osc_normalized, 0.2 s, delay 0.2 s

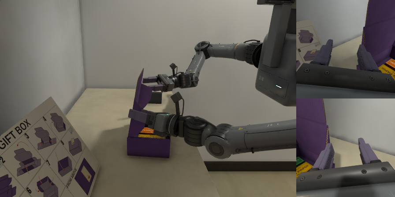R 598 -175 208, 93 37 0, 35 -88 31, 60. L 646 199 208, 80 -60 1, -57 -76 -31, 60. Base. Camera 656 909 510, -5 -94 -33, -100 5 3

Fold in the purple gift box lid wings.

[0.071, 0.063, 0.004, -0.001, 0.168, 0.323, -0.30, 0.054, -0.073, 0.008, 0.051, 0.164, -0.340, -0.30, 0.000, 0.000, 0.000]
